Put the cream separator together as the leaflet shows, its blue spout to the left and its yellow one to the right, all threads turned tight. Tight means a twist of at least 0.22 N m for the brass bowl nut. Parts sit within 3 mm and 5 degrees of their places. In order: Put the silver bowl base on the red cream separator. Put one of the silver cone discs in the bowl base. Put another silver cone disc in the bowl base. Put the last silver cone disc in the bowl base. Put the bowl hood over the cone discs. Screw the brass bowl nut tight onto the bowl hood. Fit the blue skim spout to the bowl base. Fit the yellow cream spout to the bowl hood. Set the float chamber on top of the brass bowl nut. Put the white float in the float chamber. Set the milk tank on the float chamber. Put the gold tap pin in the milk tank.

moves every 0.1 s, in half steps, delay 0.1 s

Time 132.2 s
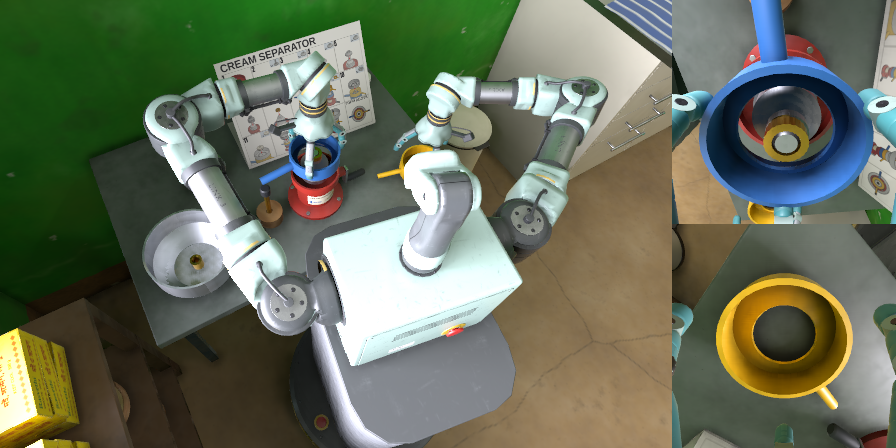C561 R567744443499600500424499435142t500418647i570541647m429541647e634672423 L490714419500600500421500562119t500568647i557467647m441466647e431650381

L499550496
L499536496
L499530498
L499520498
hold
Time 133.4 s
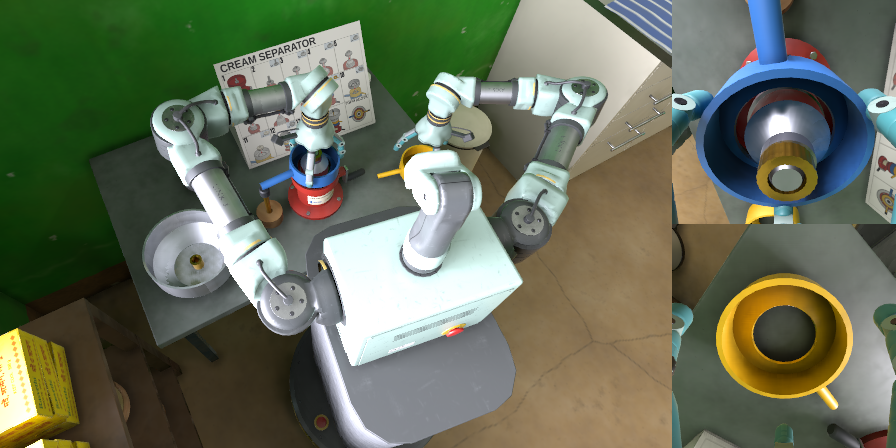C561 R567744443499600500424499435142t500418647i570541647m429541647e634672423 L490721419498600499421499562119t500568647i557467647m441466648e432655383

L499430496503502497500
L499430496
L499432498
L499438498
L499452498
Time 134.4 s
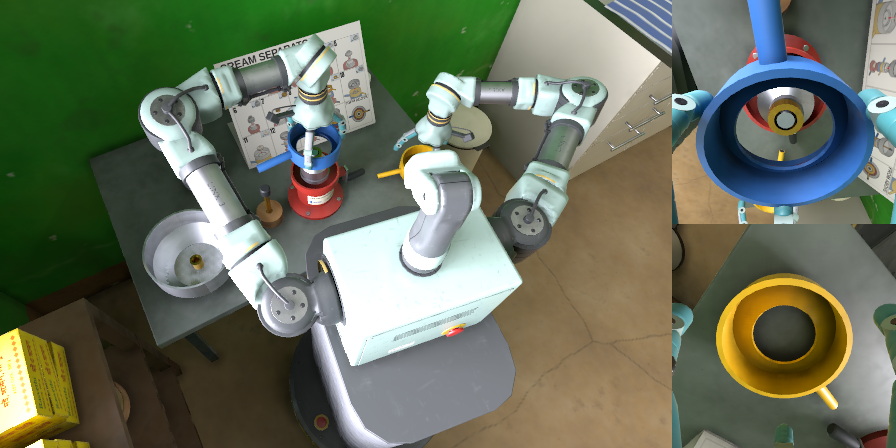C561 R567744443499600500424499435142t500418647i570541647m429541647e634672423 L490703419500600501422500562119t500568647i557467647m441466648e432644379

hold
L499510496503500497500
L499522496505500496500
L497534497509500494500
L497538497509500494500
L497544497
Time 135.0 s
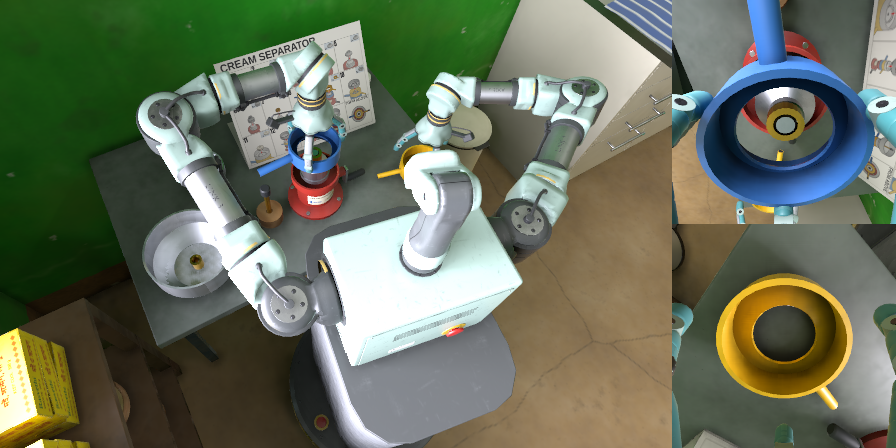C561 R567744443499600500424499435142t500418647i570541647m429541647e634672423 L490706419502600504422499562119t500568647i557467647m441466648e430646379

L499550496
L499558496
L499562496502500499500
L499556498
L499548496
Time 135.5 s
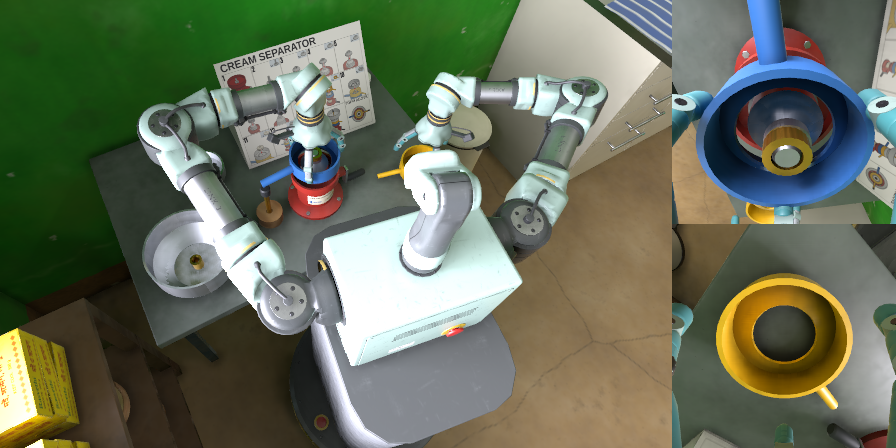C561 R567744443499600500424499435142t500418647i570541647m429541647e634672423 L490718419504600506422499562119t500568647i557467647m441466648e428654379

L499534496m533517499
L499530498
hold
hold
hold
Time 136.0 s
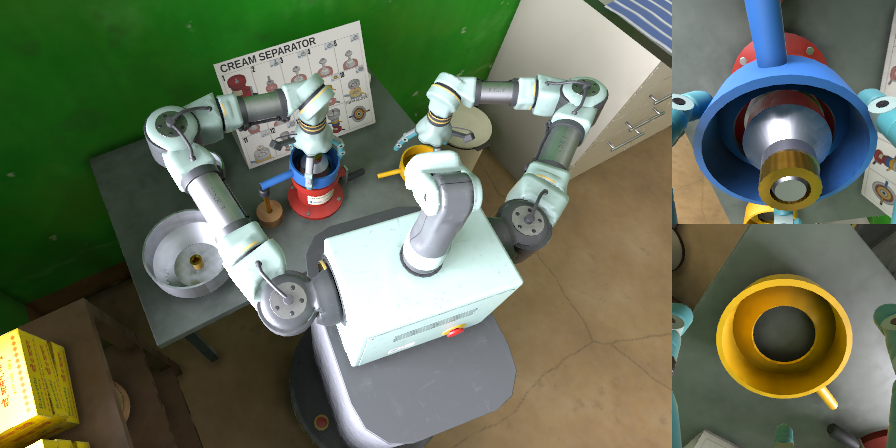C561 R567744443499600500424499435142t500418647i570541647m429541647e634672423 L490723419501600505422498562119t500568647i557466646m441466648e429658381

hold
L499488496
L499470496
L499452498
L499440498
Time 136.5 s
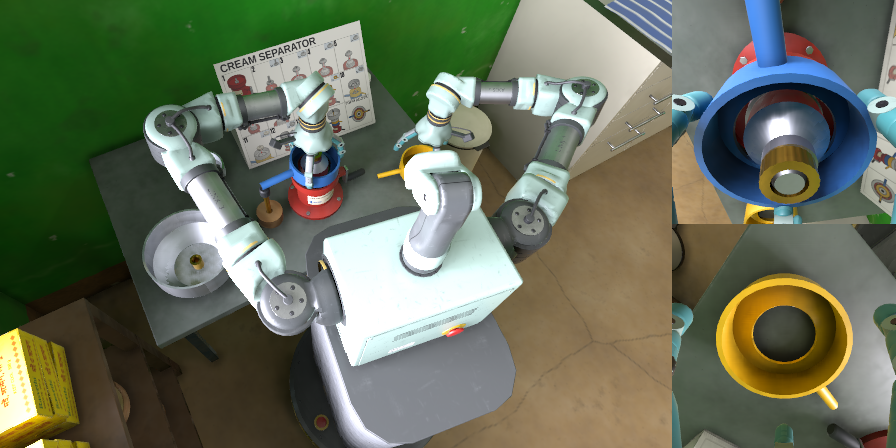C561 R567744443499600500424499435142t500418647i570541647m429541647e634672423 L490721419501600505422498562119t500568647i557466646m441465648e429657381

L499432496
L499430496
L499432496
L499438498
L499452498
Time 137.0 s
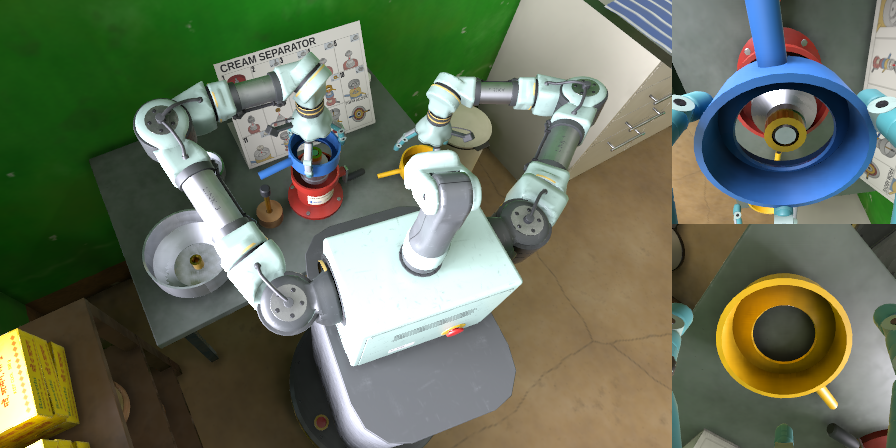C561 R567744443499600500424499435142t500418647i570541647m429541647e634672423 L490709419504600506422499562119t500568647i557466646m441465648e428650378

L499466496
hold
Li465516499m534516499
hold
hold
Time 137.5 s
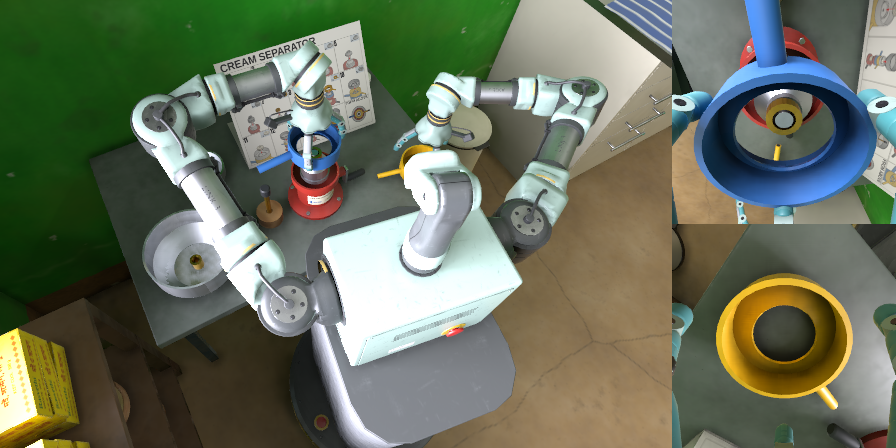C561 R567744443499600500424499435142t500418647i570541647m429541647e634672423 L490704419504600506422499562119t500568647i557466647m441465648e428646377

L499510498501500498500
L498522499501500496500
L497532497502502493500
L497536497502502493500
L497544497
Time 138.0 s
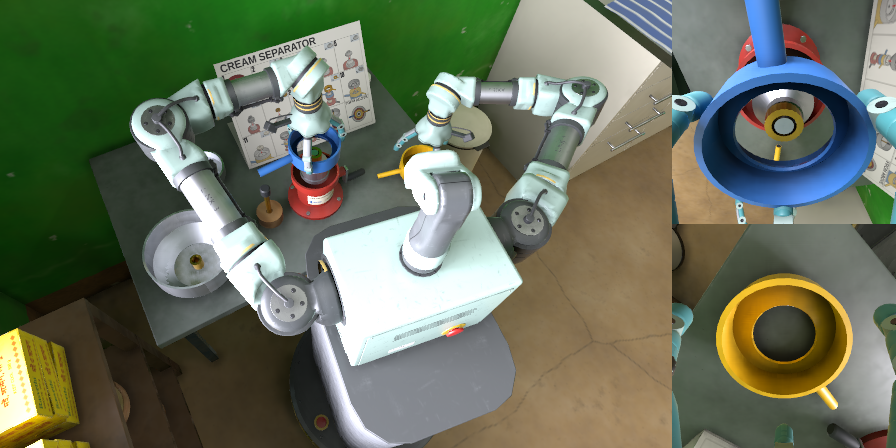C561 R567744443499600500424499435142t500418647i570541647m429541647e634672423 L490707419506600507422501563119t500568647i557466647m441465648e427649377

L499550496
L499558496
L499560498
L499556498
L499548498
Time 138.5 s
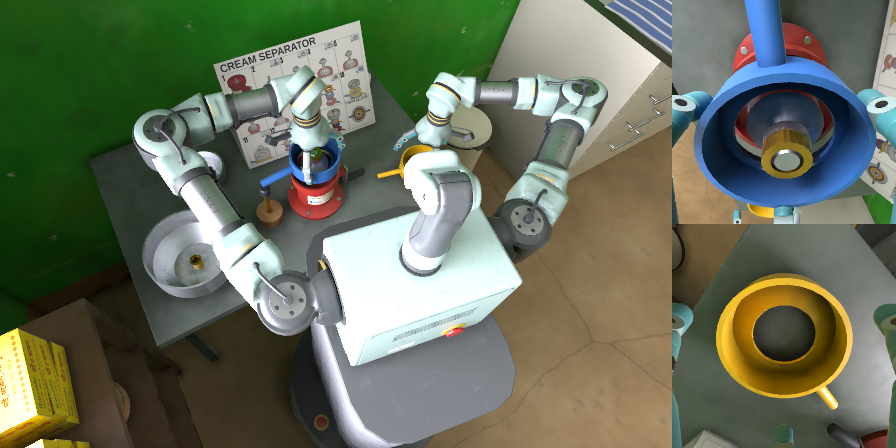C561 R567744443499600500424499435142t500418647i570541647m429541647e634672423 L490718419508599507422502563119t500568647i557466647m441465648e425657378

L499536496
L499530498
hold
hold
L499508498
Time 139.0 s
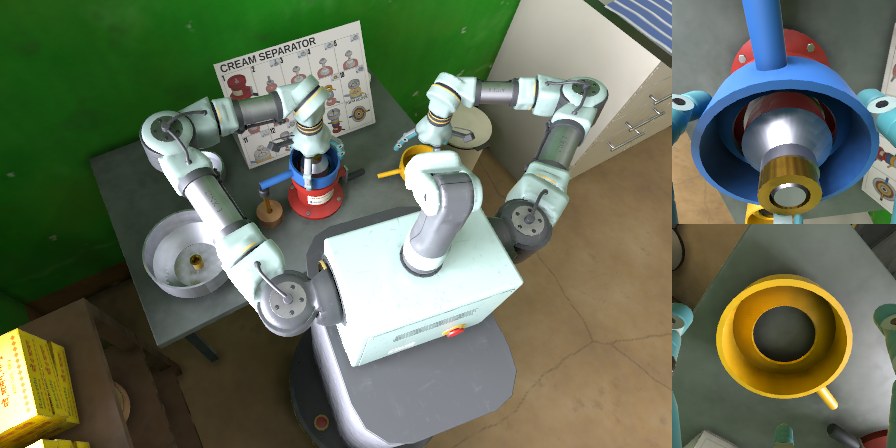C561 R567744443499600500424499435142t500418647i570541647m429541647e634672423 L490724419504600506422500563120t500568647i557466647m441465648e426660380

Lm533515499
hold
hold
R497482497t500509500i493496500m507496500 L499500498
R494466493t500512500i490494500m510494500 L499490498
R489442489500496500500t500511499i491495499m509495499 L499470498
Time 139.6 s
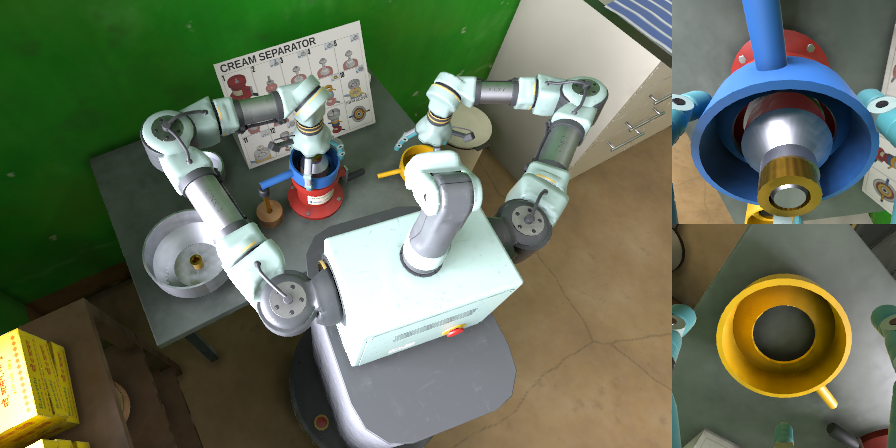C561 R567743443499600500424499435138t500423647i566538647m433538648e634672423 L490724419504600505422500563120t500568647i557466647m441465648e427659380

R483428484502494499500t500509499i492495499m508495499 L499448498e487472483
R469426471504490501500t500506500i491495499m509495499 L499422496e491460482
R455432456505490503500t500505500i490494500m510494500 L499404496e499444482
R439446442505488503500t500505500i489494500m511494500e456466520 L499402498
R430460434505488503500t500507500i489494500m511494500 L497410505501500498500
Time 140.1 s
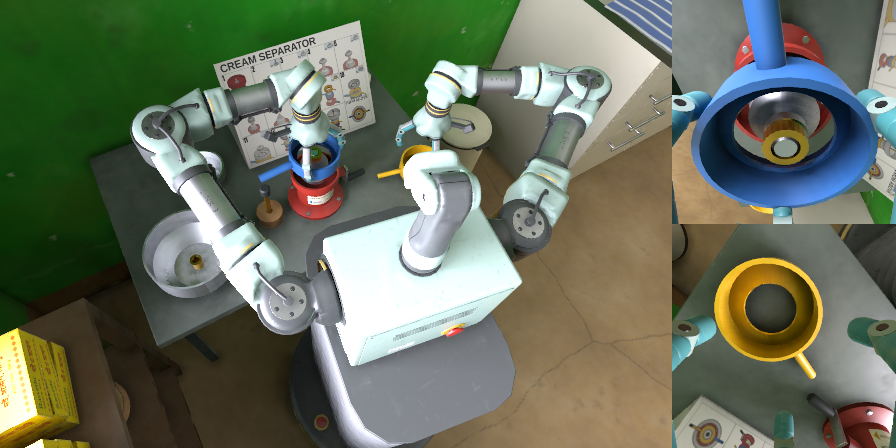C561 R560729437498600502428500430104t500436646i550529647m450529647e631665424 L490710419507599507422501563120t500567647i557465647m441464647e426651377

R423472430505486503500t500508500i489494500m511494500 L492434523
R420480428505486503500t500508500i490494498m511494498 L484456542
R418486427505486503500t500508500i490494494m510494494 L479476560
R418490427505488503500t500509500i490494490m510494490 L477486562
R418490427504488505500t500509500i489494488m511494488 L483492550
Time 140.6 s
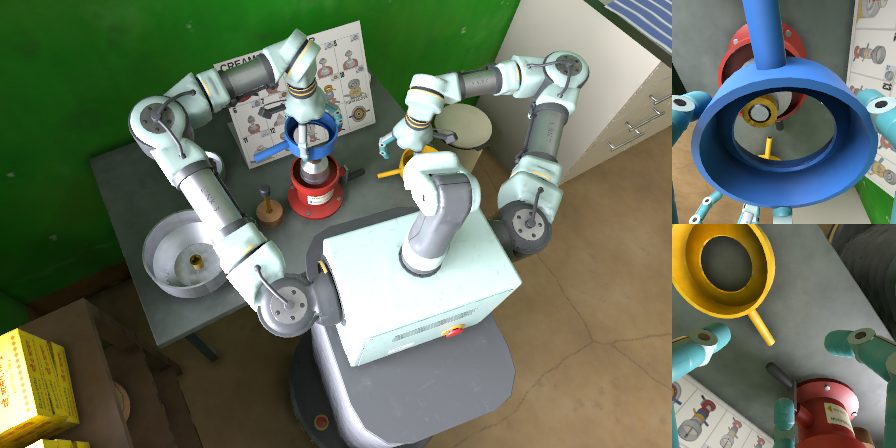C561 R546726424496600506434502425073t500447646i535520643m465520643e619662429 L488701426508599507422502563120t500567647i557465647m441464647e428646376

R416490427504488505500t500512495i490494492m510494492 L488494532
R417492429504486505500t500512491i497498495m503498495 L494496516
R415492430505486505500t500512489i497498499m502499499
R413494432505486505500t500512490i498499499m502499499 Li464517498m534516499
R411494433505486505500t500509497i497498499m503498499
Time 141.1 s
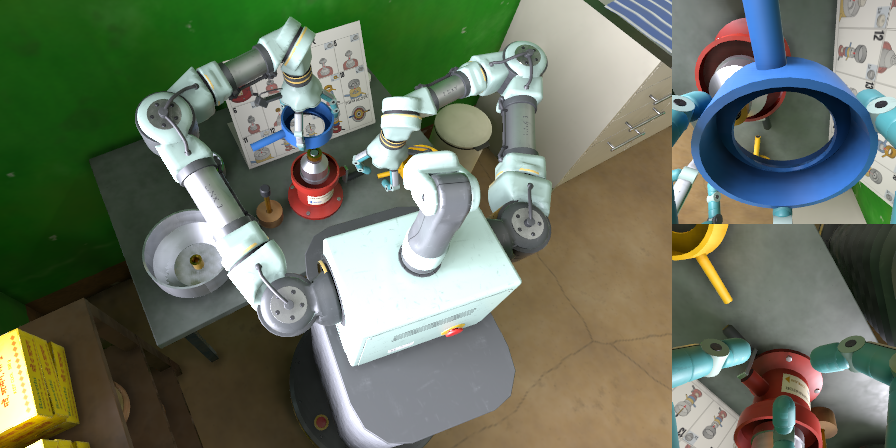C561 R529724410493599509441503419046t500466637i525515633m474515633e599661435 L486701432508599507422502563120t500567647i557465647m441464647e430646378

R412496435504486505500t500506501i488493494m513493494
R410496437504488505500t500496502i499500500m501499500e383494497
R410496442504488505500t500498497
R408498444504486505500t500502497i504502503m496502503
R407500447504486505500i503501501m497502501
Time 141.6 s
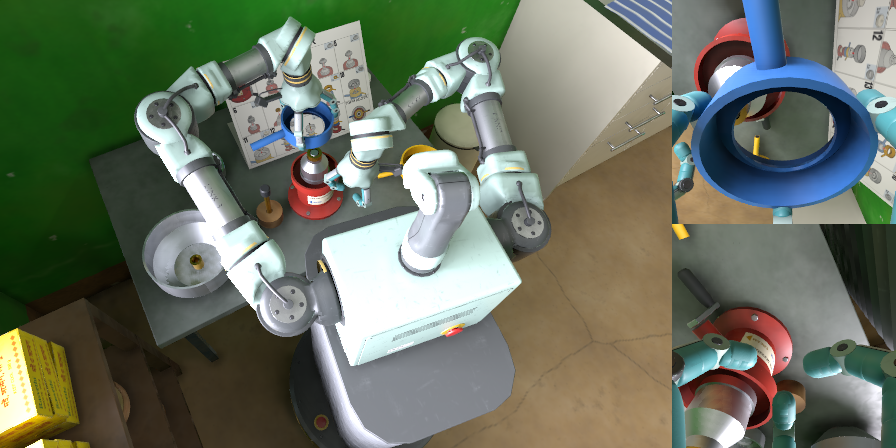C561 R511724398489599511449503414037t500470634i521513632m479512632e574659435 L485701432508599508422502563120t500567647i557465647m441464647e430646378

R405502447504486505500t500502500
R404502451505488505500
R404502453505488505500
R405504455504486505500
R405508455504486507500
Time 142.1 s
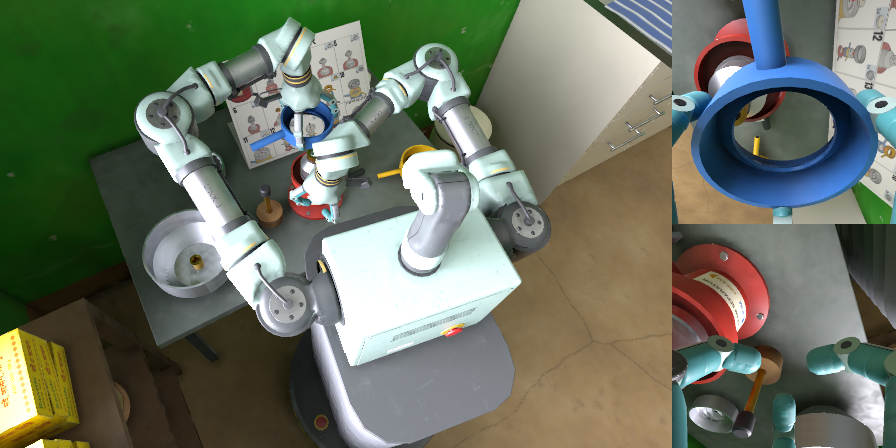C561 R492725388485598512457505410038t500473633i523513632m477514632e552659429 L485701432508599508422502563120t500567647i557465647m441464647e430646378

R409520463504486507500
R415536471504488507500
R430558486504488505500
R446576498504488505500
R461586509504486505500
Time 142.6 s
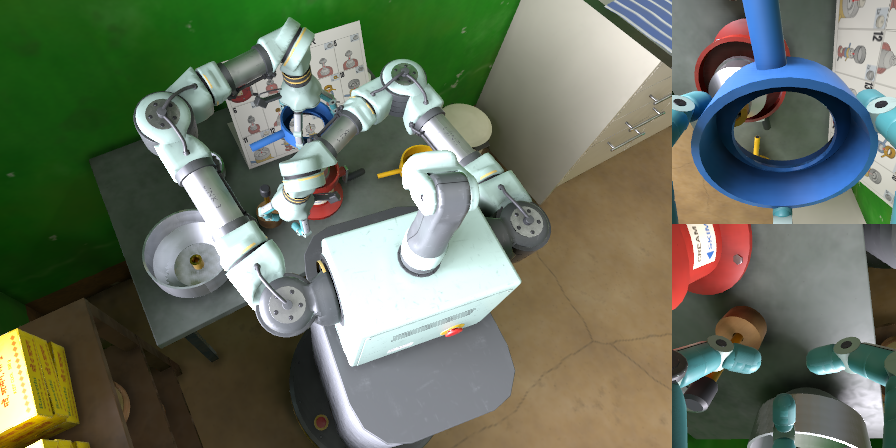C561 R474732382481597513465505407038t500473633i523513632m477514632e536663422 L485701432508599508422502563120t500567647i557465647m441464647e430646378

R473588514504488507500
R483574513504490505500
R489558511502492506500
R494538508
R497524505501498502500
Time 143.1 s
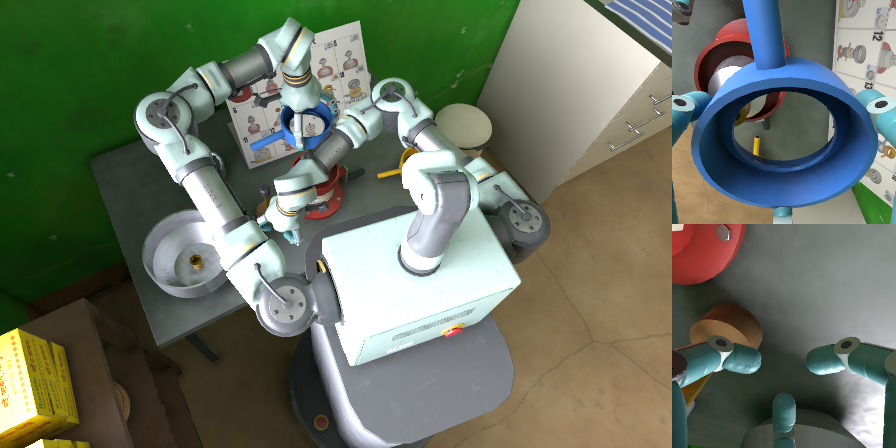C561 R468747385477596513472506404038t500473633i523513632m477514632e534675421 L485701432508599508422502563120t500567647i557465647m441464647e430646378

hold
hold
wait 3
L504496499
R504496499 L506496498
L508496498
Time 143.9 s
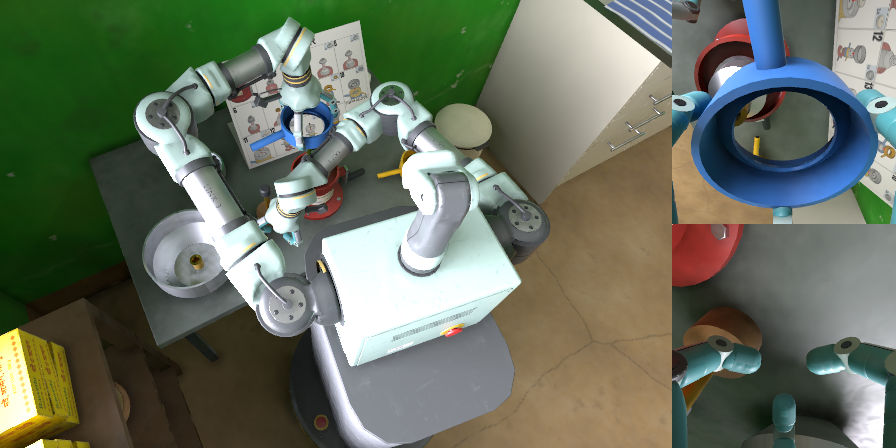C561 R468750385476596513472506404038t500473633i523513632m477514632e534678421 L485701432508599508422502563120t500567647i557465647m441464647e430646378

hold
R504498499
L504496499
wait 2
R506512509 Lt500479501i463516498
R511530518
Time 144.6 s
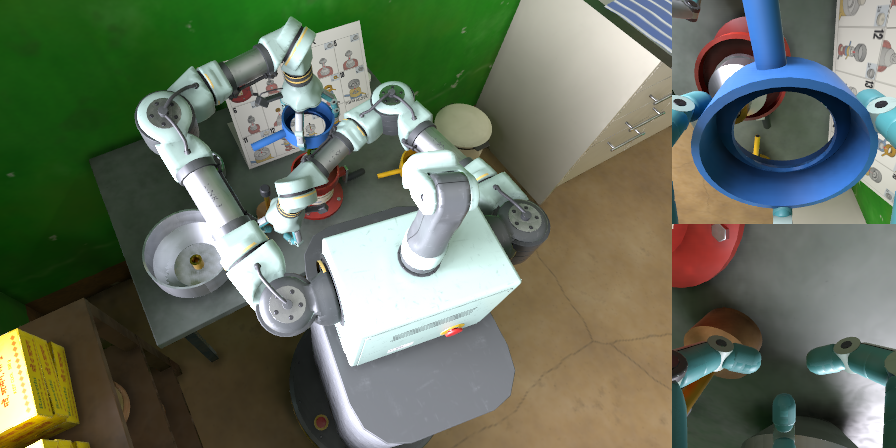C561 R468750385476596513472506404038t500473633i523513632m477514632e534678422 L486700432508599508422502563120t500567647i557465647m441464647e431646379

R514546529
R513552534
R504544530501500502500
R492532525
R482516517503500503500
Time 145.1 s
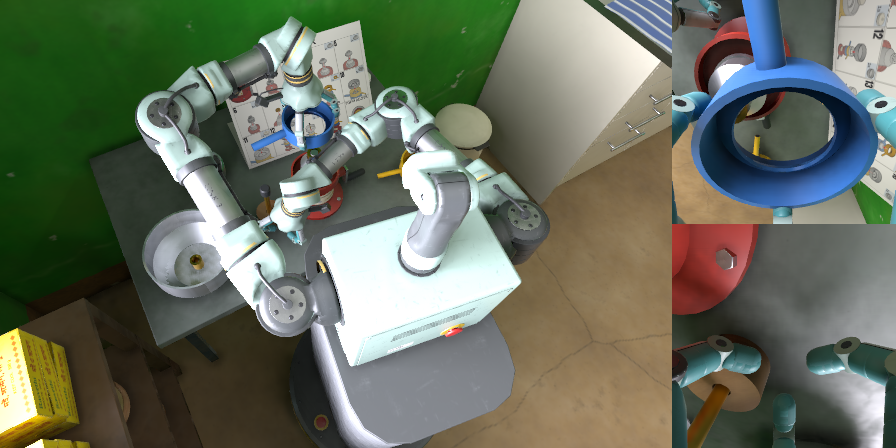C561 R470758391476596513472506404038t500473633i523513632m477514632e538683424 L486700432508599508422502563120t500567647i557465647m441464647e431646379

R475506513504500505500e490500494
R472500510505500505500e488498493
R472498510505500505500
R470496510506500507500t500500499
R470496510506500507500
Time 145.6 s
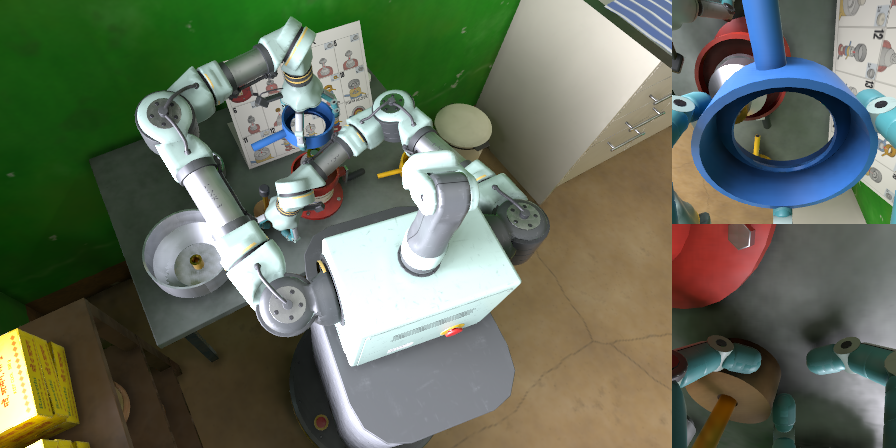C561 R465760394474595515472508404038t500473633i523513632m477514632e536685422 L486700432508599508422502563120t500567647i557465647m441464647e431646379

R471496508506500507500t500501499
R475498507
R488496501503500503500
R504490491
R525470477
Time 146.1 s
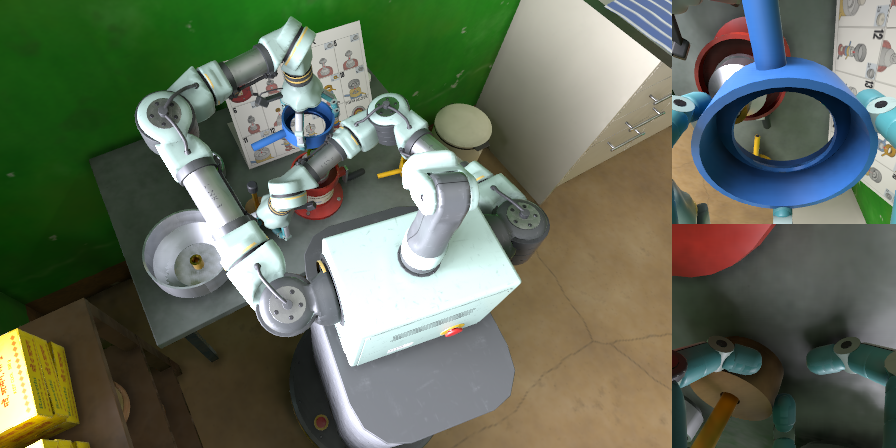C561 R459760395470594518471510405038t500473632i523513632m477514632e533685421 L486700432508599508422502563120t500567647i557465647m441464647e431646379

R540446462
R544414455499504498500
R541388454497510497500
R542370455494516493500
R549368460493520489500
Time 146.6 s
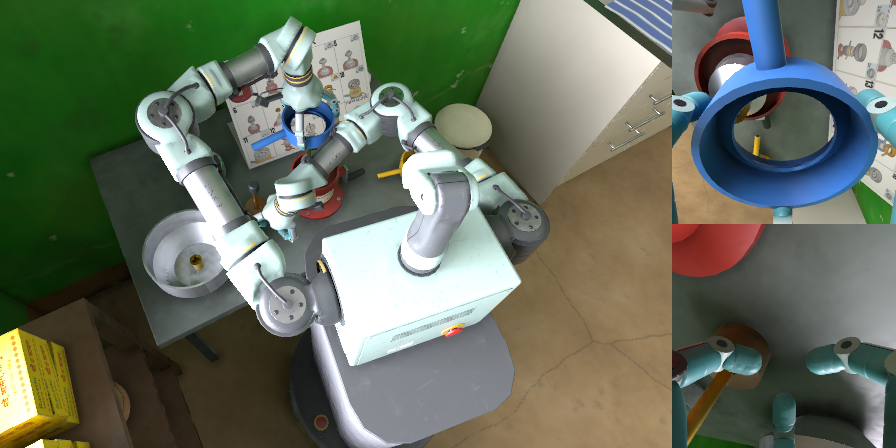C561 R465749389471594519470510405038t500473632i523513632m477514632e534677422 L486700432508599508422502563120t500567647i557465647m441464647e431646379

R572380476492522488500
R596400495491522488500e556424522
R619432517491522488500e585448539
R632458535489524489500
R637478548489524489500
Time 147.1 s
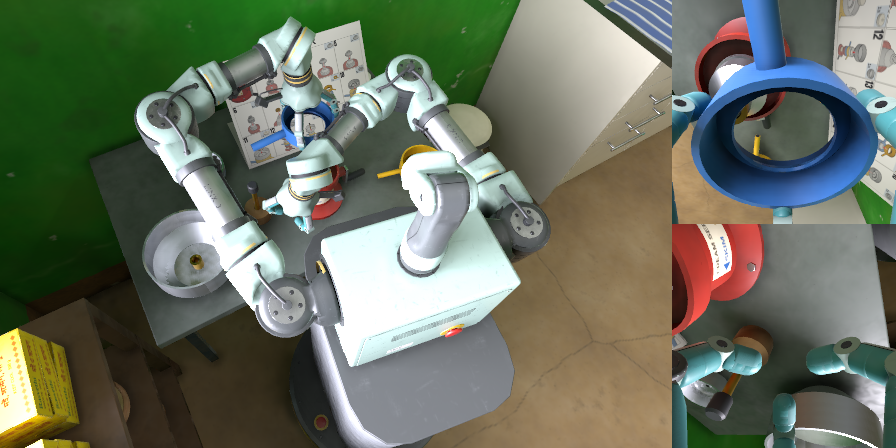C561 R480727386480596517457507410038t500473632i523513632m477514632e541661424 L486700432509599508422502563120t500567647i557465647m441464647e431646379

R639486553489524489500
R638492558489524491500
R637494560489522491500
R634498567489522491500
R631498572489522491500 L502498493i463517498m535515499
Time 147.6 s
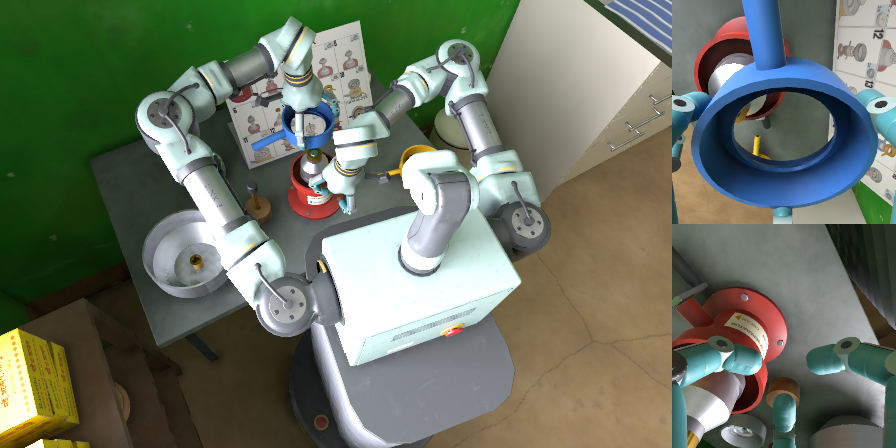C561 R507724397489599512443504418038t500473632i523513632m477514632e567660434 L486700432508599508422502563120t500567647i557465647m441464647e431646379

R627500577489524489500 L508500475
R624502582489524491500 L513502455499500498500
R619504586487524491500 L518506437499500496500
R612506586488522493500 L518506431
R593506574490518494500 L515506442499500496500
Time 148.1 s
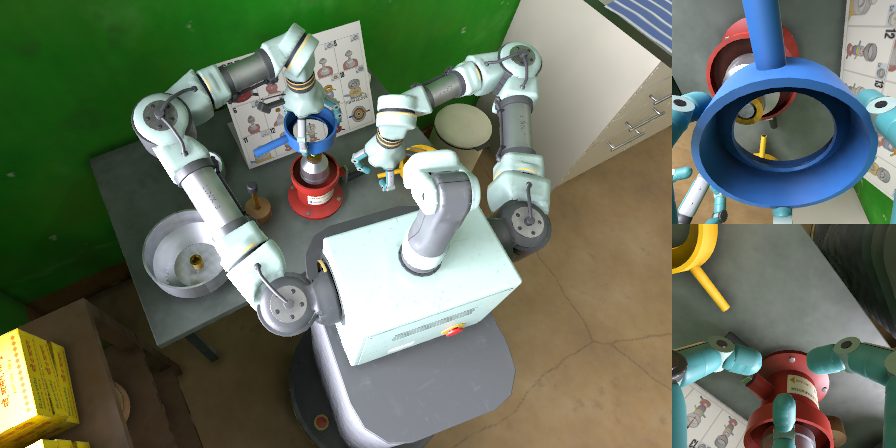C561 R533724413496600505431501428038t500473632i523513632m477514632e600662435 L488701427509599508422502563120t500567647i557465647m441464647e428646377

R572504557493514496500 L512502459
R542502534
L501498489
R507498504
hold
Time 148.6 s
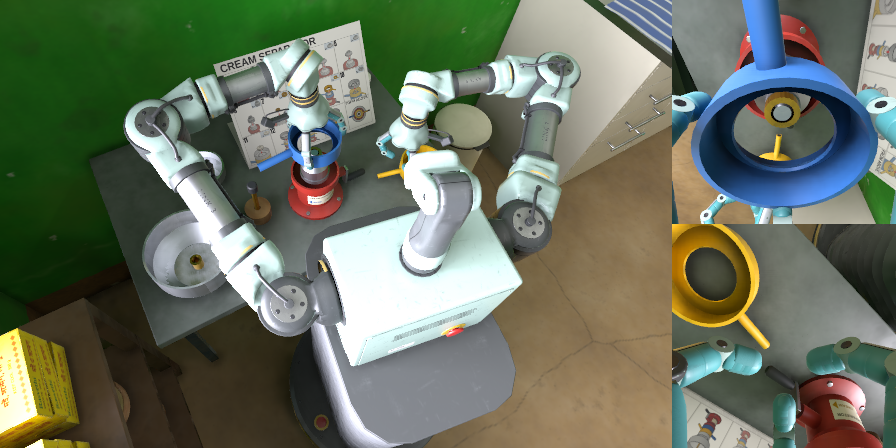C561 R546726424499600500425499434038t500473632i523513632m477514632e616664431 L490702419511599507422504563120t500567647i557465647m441464647e426647375

hold
hold
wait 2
R495498497 L497498497
hold
hold
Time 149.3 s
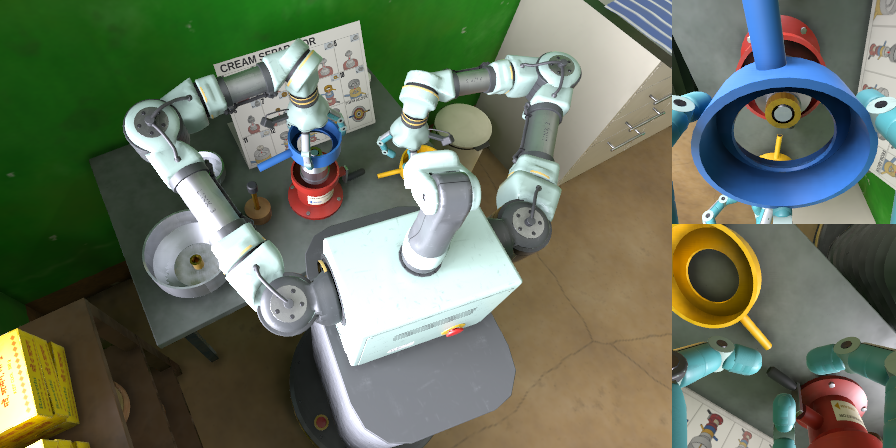C561 R546726424499600500424500435038t500473632i523513632m477514632e617663431 L490702419511599507422504563120t500567647i557465647m441464647e426648375

hold
hold
R518500512t500495500i504503500m496502500 L501510498
R536504527t500492506i511507510m489506510 L501522496501498498500
R566510551t500483514i514509513m486508513e563502473 L501534496
R582520567t500474514i520512512m480512512e572506466 L499540496
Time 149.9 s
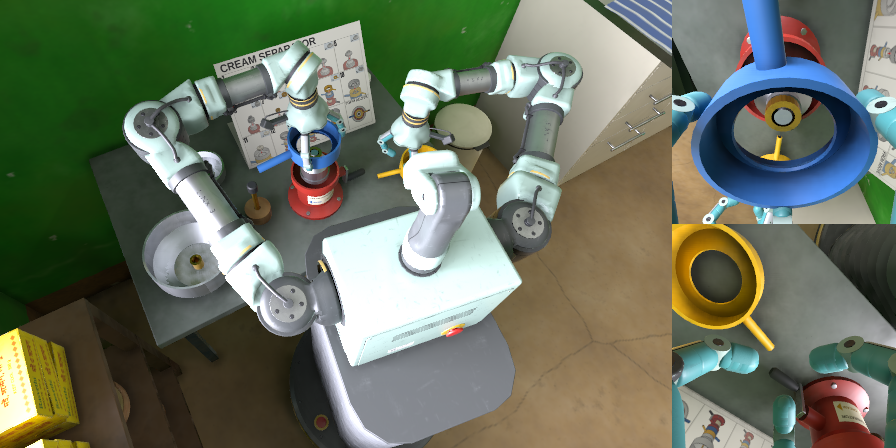C561 R548726426499600500424500435046t500469633i527516634m473516634e619664430 L490704419511599507422504563120t500567647i557465647m441464647e425649375

R587538570t500473508i523513506m476514506 L499546498
R580558565499502498500t500473502i525514502m475515502 L499554498
R562574552t500472499i526514500m475515500 L499562496
R543578536 L499566496
R524564520t500488499m491505499 L499562496
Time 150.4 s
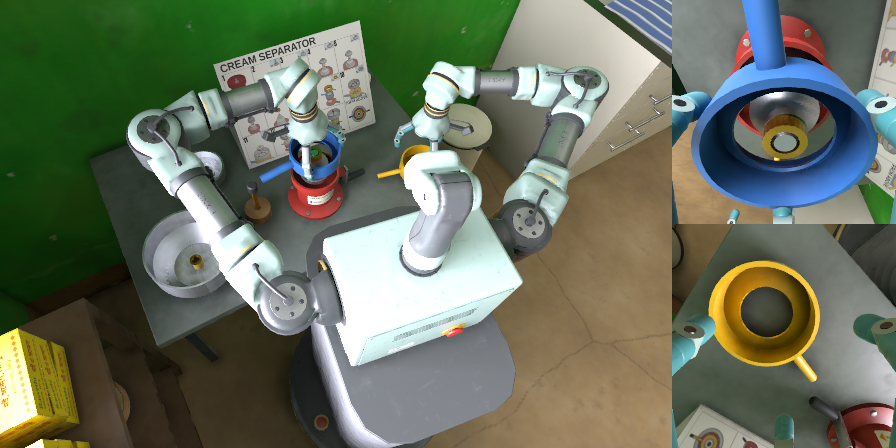C561 R564735439500600499424499435126t500429647i562536647m438536647e632668424 L490714419512599508422504562120t500567647i557465647m441464647e424655376

R513542509502500499500i502502500 L499554498
R505520503m499500500 L499540496
L499528496
Rt500501500
hold
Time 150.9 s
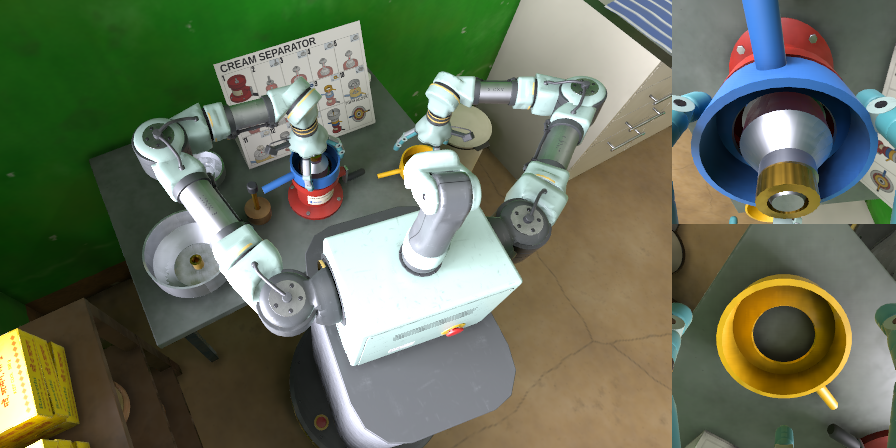C561 R567744443500600500424500435142t500417646i571541647m429541646e633672423 L490725419512599508422504562120t500567647i557465647m441464647e423662378

hold
hold
R499510496t500505500i496498500m504497500 Lt499485501i473513500m526511501
R497522497i496497500m505497500 Lt500495500i491504501m509504501
R497536497t500505500i496497500 Lt500501500i501500500m499500500
R498542499502498499500t500504500i496498500m504498500 L499494498t500502500i502499500m498499500
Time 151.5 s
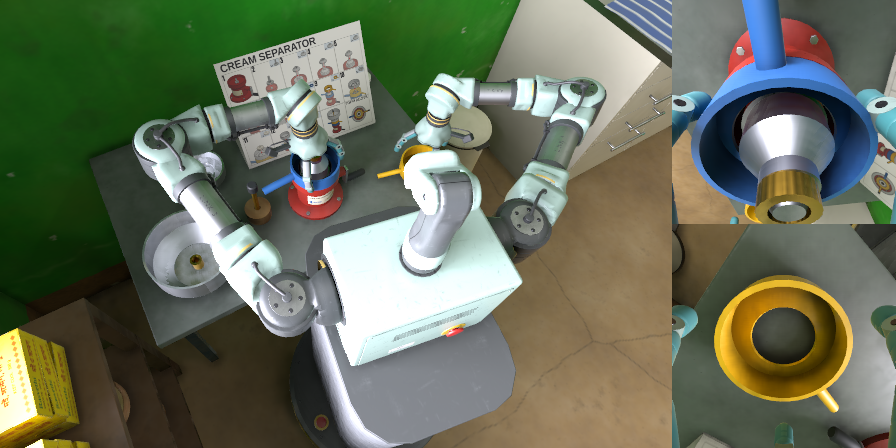C561 R567745442500600500424500435140t500422647i568539647m432539647e633673423 L490726419512599508422504562121t500568647i557465647m440464647e423663378

R499540498i496498500m505498500 L499490498t500503500i502498500m498499500
R499530498t500503500i496498500m505498500 L499482498t500504500i503498500m497498500
R499518498t500503500i497498500m504498500 L497466497t500512500i511494500m492496500
Ri497498500m504497500 L489454499t500509500i510496500
Rt500503500i497498500m504497500 L464448506501500502500t500507500m495498500
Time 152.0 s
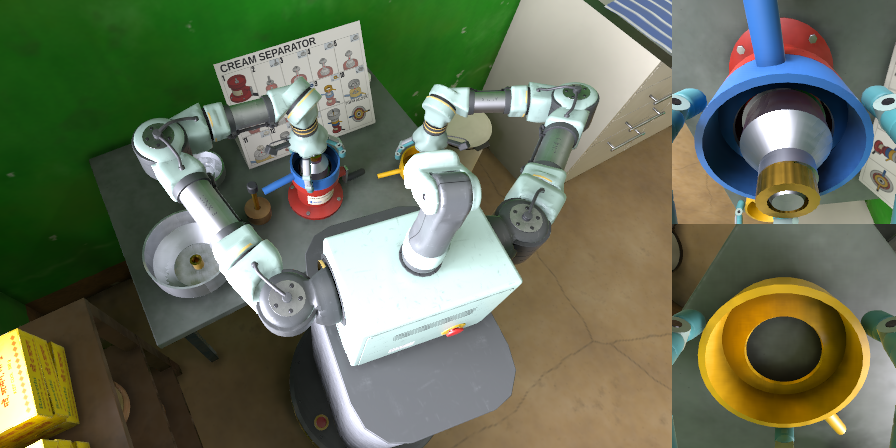C561 R567753443500600500424500434127t500428647i562536647m439536647e632677424 L490724419512599508422504562134t500575647i563461647m435461647e423662378

Rt500503500i497498500m504497500 L435454512499500502500i502500500m498500500
Rt500503500i501501500m499500500 L403466518497500503500i501500500
Rt500504501i494496501m507496501 L382478524497500505500
Rt500513502i481489502m520489502 L368488525497500505500
R499494496t500523502i468482500m532482499 L364496527497500505500
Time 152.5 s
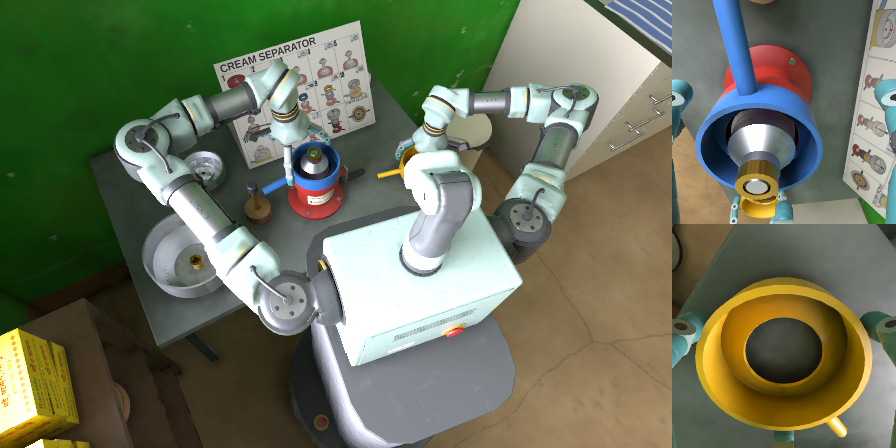C561 R567753443500600501424501434121t500430647i560535647m442534647e632678424 L474715422510599506422504562142t500582647i571459646m429459647e416656369

R501486496500496500500t500525501i467481499m533481498 L362502527497500505500
R499470498500488500500 L362504527497500505500
R497442497500462500500i468482499 L362508527498500507500
R493414496500432500500 L364512527
R486394493500408500500e492426500 L366522526498500507500
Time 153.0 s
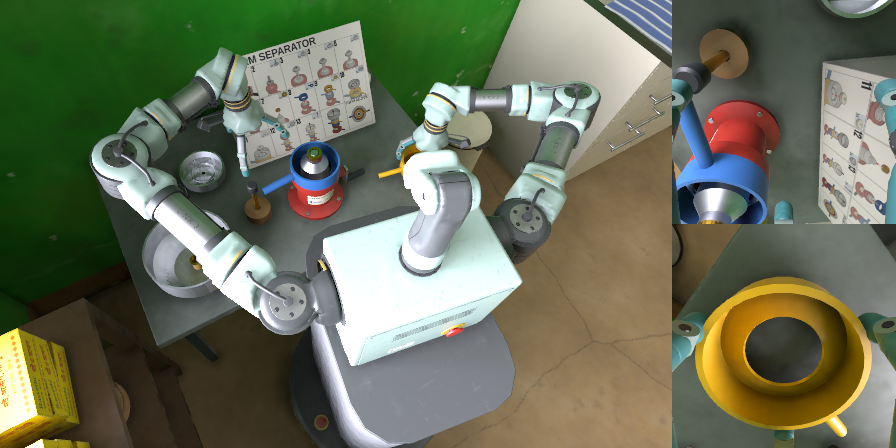C561 R567750442500600500429500430119t500432647i559534647m443533647e633676424 L449716427507600504422503562142t500582647i571459646m429459647e411656363

R477384492500396500500 L368530525
R465384487500392500500 L372546524498500507500
R455386485500388500500 L380558524498500507500
R441394481500388500500 L396578520498500507500
R432402477500388500500 L411594516498500507500
